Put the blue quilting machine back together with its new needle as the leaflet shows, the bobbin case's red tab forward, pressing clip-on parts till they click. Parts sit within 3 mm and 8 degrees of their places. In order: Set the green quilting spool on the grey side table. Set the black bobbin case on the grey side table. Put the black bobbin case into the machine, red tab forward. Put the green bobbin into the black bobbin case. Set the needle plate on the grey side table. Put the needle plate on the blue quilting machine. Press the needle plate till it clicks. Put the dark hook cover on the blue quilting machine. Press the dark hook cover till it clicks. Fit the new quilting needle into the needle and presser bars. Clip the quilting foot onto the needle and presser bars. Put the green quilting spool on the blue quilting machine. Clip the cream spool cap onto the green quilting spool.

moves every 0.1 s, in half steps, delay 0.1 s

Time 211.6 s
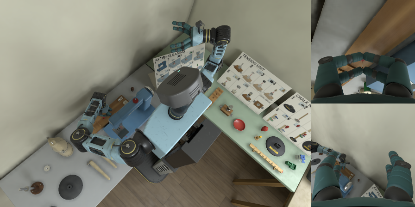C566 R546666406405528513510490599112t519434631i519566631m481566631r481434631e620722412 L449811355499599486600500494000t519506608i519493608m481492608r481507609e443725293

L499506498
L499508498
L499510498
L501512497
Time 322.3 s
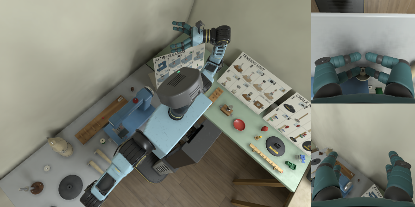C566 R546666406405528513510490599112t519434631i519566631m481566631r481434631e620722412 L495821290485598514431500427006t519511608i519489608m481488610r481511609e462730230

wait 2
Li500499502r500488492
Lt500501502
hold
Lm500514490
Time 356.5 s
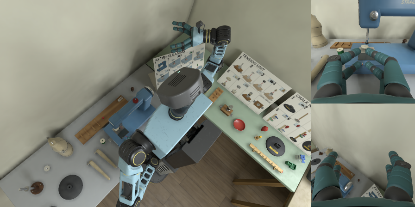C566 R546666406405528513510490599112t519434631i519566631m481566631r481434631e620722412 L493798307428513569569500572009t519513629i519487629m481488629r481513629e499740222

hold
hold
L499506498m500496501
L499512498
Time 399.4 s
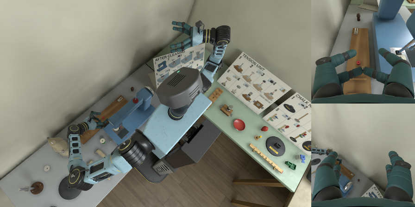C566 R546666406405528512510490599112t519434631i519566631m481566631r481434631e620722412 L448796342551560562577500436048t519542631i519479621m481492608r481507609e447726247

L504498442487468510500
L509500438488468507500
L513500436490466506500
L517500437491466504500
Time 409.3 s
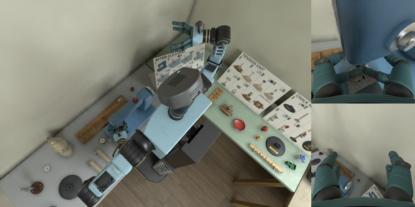C566 R546666406405528513510490599112t519434631i519566631m481566631r481434631e620722412 L474796334469531590593488536063t519542631i519463629m481492608r481507608e458731235

L499498498501500508500
L502498499502500510500
L502498499503500512500
L502498499503500512500
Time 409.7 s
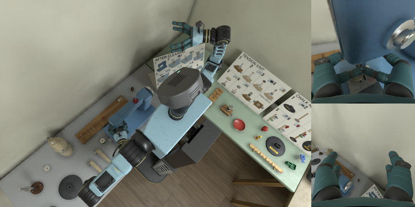C566 R546666406405528513510490599112t519434631i519566631m481566631r481434631e620722412 L474796335467529590593492536063t519542631i519463629m481492608r481507608e459732236

L501498497503500514500
L499500498503500512500
L499500498501500513500
L500500500500500511500
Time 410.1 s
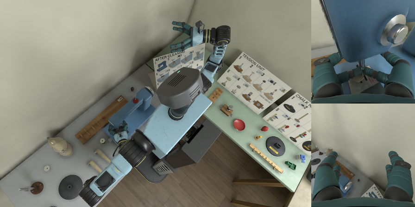C566 R546666406405528513510490599112t519434631i519566631m481566631r481434631e620722412 L474796334466525591593498536063t519542631i519463629m481492608r481507608e459733236

hold
hold
L501500497501500502500
hold
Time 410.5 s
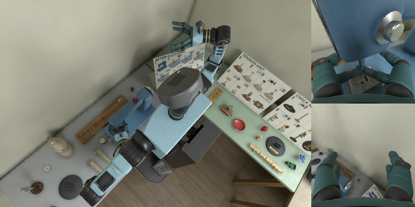C566 R546666406405528513510490599112t519434631i519566631m481566631r481434631e620722412 L474796335465524590593502536063t519542631i519463629m481492608r481507608e460734236

hold
hold
L500498500
hold
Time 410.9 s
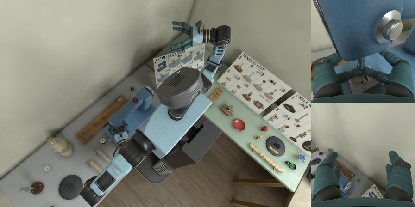C566 R546666406405528513510490599112t519434631i519566631m481566631r481434631e620722412 L474796334465523591593502536063t519542631i519463629m481492608r481507608e460734236

hold
hold
hold
Lt500495492i500505488m500499500r500501500
Lt500486482i500509483m500499501r500501501
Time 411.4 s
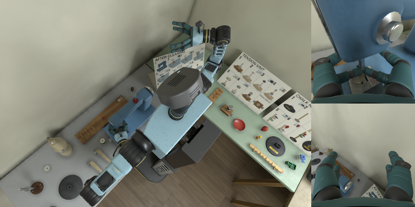C566 R546666406405528513510490599112t519434631i519566631m481566631r481434631e620722412 L474796335465523591593502536063t519542631i519463629m481492608r481507608e460734236

Lt500487483i500509485
Lt500490487i500507489
Lt500492493i500507494
Lt500501501i500500501m500489499r500512499
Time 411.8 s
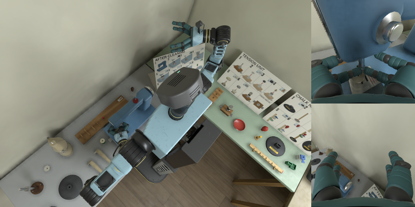C566 R546666406405528513510490599112t519434631i519566631m481566631r481434631e620722412 L474796335465523591593502536038t519527612i519473612m481491609r481508609e460734236

Lt500496498i500504498m500487500r500514500
hold
hold
hold
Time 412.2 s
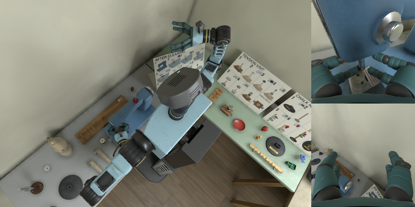C566 R546666406405528513510490599112t519434631i519566631m481566631r481434631e620722412 L474796335465523591593502536030t519523610i519477610m481480609r481520609e460734236

hold
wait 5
Lt500505502i500495502m500494502r500505502
hold
Lm500495502r500505502
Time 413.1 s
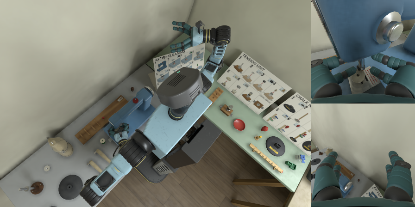C566 R546666406405528513510490599112t519434631i519566631m481566631r481434631e620722412 L474796335465523591593502536034t519526611i519475611m481475611r481525611e460734236

Lt500502501
L498502496499498498500
L492508497496494495500
L485514495493492492500
L481520495487488490500
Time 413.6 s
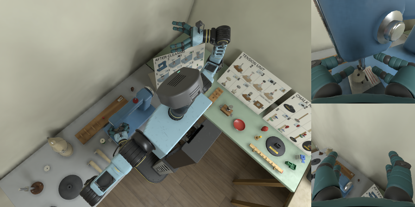C566 R546666406405528513510490599112t519434631i519566631m481566631r481434631e620722412 L473796334464525590593501537038t519527612i519473611m481473612r481527612e460734236

L481522497485488491500
L488520496e497502508
L495516498492494497500
L499514498495498498500
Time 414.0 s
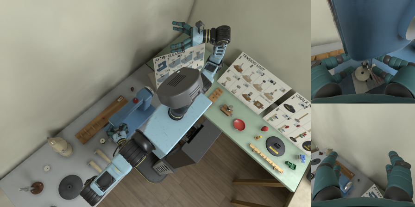C566 R546666406405528513510490599112t519434631i519566631m481566631r481434631e620722412 L470800334460532586591500542038t519527612i519473611m481473612r481527612e460734237

L499512498495498498500
hold
hold
hold
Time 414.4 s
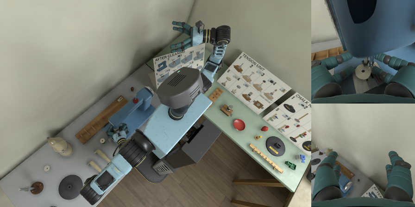C566 R546666406405528513510490599112t519434631i519566631m481566631r481434631e620722412 L470802334459534585590500543038t519527612i519473611m481473612r481527612e460735238

L502500499
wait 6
L499500498
L499502498
L499504498
hold
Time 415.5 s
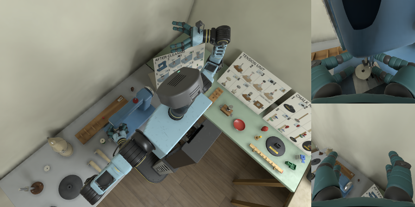C566 R546666406405528513510490599112t519434631i519566631m481566631r481434631e620722412 L470802334459535584590500543038t519527612i519473611m481473612r481527612e460735238

hold
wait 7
Lt500497498i500503498m500503498r500497498
hold
Lt500497498r500497498
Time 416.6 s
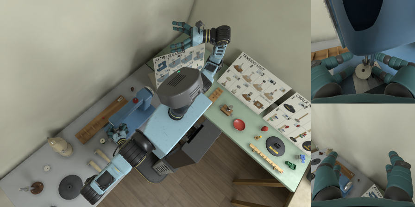C566 R546666406405528513510490599112t519434631i519566631m481566631r481434631e620722412 L470802334459535584590500543036t519526611i519474611m481474611r481526611e460735238

Lt500497499i500503499m500503499r500497499
Lt500497498i500505497m500505497r500494497
Lt500491495i500514492m500514492r500486492
Lt500499500i500501500m500501500r500499500
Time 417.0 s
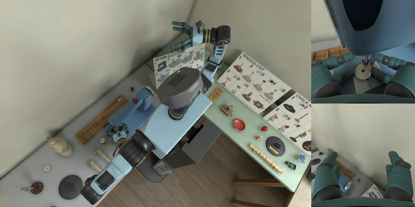C566 R546666406405528513510490599112t519434631i519566631m481566631r481434631e620722412 L470802334459535584590500543028t519522609i519478608m481477609r481523609e460735238

Lt500502501i500497502
Lt500504502
hold
Lr500499499
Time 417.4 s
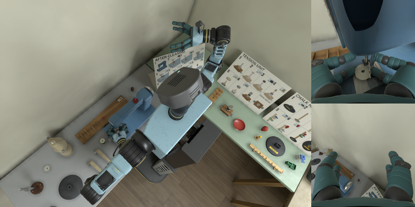C566 R546666406405528513510490599112t519434631i519566631m481566631r481434631e620722412 L470802334459535584590500543028t519522609i519478609m481476610r481524610e460735238

hold
Lm500502499
Lr500498499
hold
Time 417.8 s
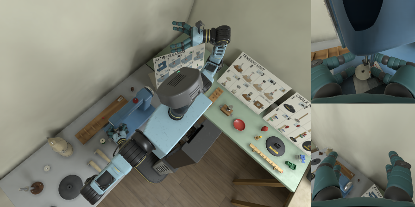C566 R546666406405528513510490599112t519434631i519566631m481566631r481434631e620722412 L470802334459535584590500543029t519523609i519478609m481477610r481524609e460735238

Lm500502499
hold
hold
Lm500502499
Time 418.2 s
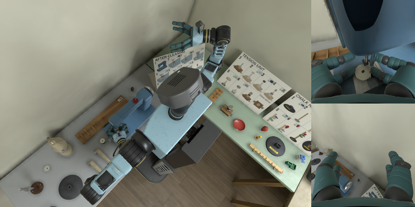C566 R546666406405528513510490599112t519434631i519566631m481566631r481434631e620722412 L470802334459535584590500543029t519523609i519478609m481477609r481523609e460735238

Lr500497499
Lm500503498
hold
hold
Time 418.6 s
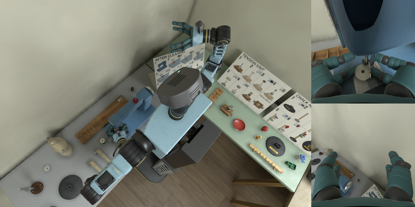C566 R546666406405528513510490599112t519434631i519566631m481566631r481434631e620722412 L470802334459535584590500543029t519523609i519478609m481477609r481523609e460735238

hold
hold
hold
hold
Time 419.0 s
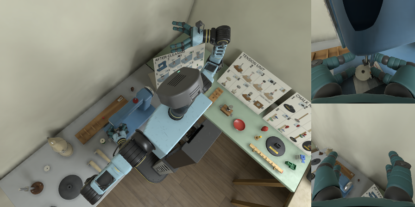C566 R546666406405528513510490599112t519434631i519566631m481566631r481434631e620722412 L470802334459535584590500543029t519523609i519478609m481477609r481523609e460735238

Lm500502499
hold
Lr500497498
L502500499
L504500498
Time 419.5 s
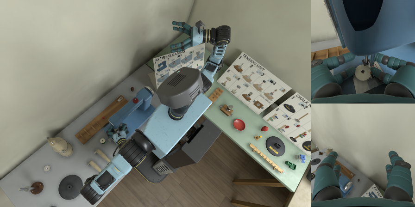C566 R546666406405528513510490599112t519434631i519566631m481566631r481434631e620722412 L470802334459535584590500543029t519523609i519478609m481477609r481523609e460735238

L506500498
L505500496498500501500m500503500r500497499
L507498495
L507498495
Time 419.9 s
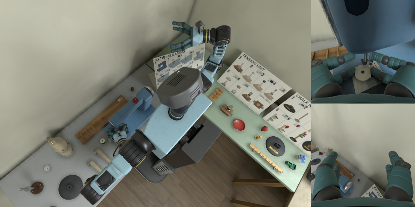C566 R546666406405528513510490599112t519434631i519566631m481566631r481434631e620722412 L471802334459535584590501543029t519523609i519478609m481477609r481522609e460735238

L507498495
L506498493
L505498491m500503498
L504500490
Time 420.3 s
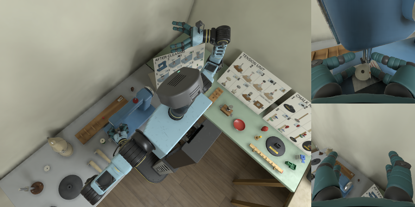C566 R546666406405528513510490599112t519434631i519566631m481566631r481434631e620722412 L472802333459536584590501543029t519523609i519478609m481477610r481523609e460735237

L506500489
L506500489
L508498488m500503498
L508498488
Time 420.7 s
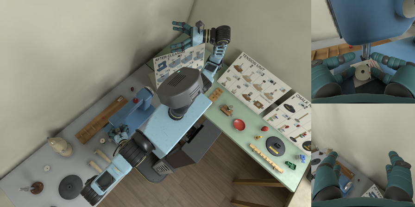C566 R546666406405528513510490599112t519434631i519566631m481566631r481434631e620722412 L473802332459536584590501543029t519523609i519478609m481477609r481523609e460735237

L507500486
L507500486501498502500
L507500486501494502500
L507500486500492500500m500504499
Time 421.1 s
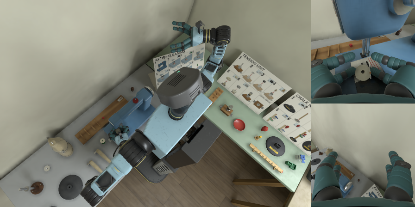C566 R546666406405528513510490599112t519434631i519566631m481566631r481434631e620722412 L474802330459535584590501544029t519523609i519478609m481477609r481523609e461735236

L508500488500490500500
L507500486500490500500r500497500
L507500486500490500500
L505498487500492500500r500497499
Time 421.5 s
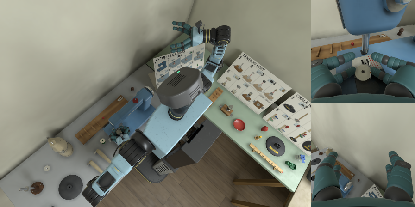C566 R546666406405528513510490599112t519434631i519566631m481566631r481434631e620722412 L475802327454535581587501549029t519523609i519478609m481478609r481523610e462736236

L506498489500492500500
L508498488500492500500
L508500488500490500500m500503498
L508500488500490500500r500496498
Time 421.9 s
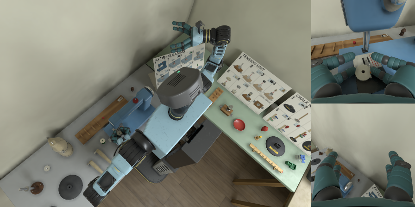C566 R546666406405528513510490599112t519434631i519566631m481566631r481434631e620722412 L476802326450535579585501553029t519523609i519478609m481478609r481523610e464737235

L506500489500490500500
L507500491500490500500
L507500491500490500500r500496498
L508500493500490500500m500503499
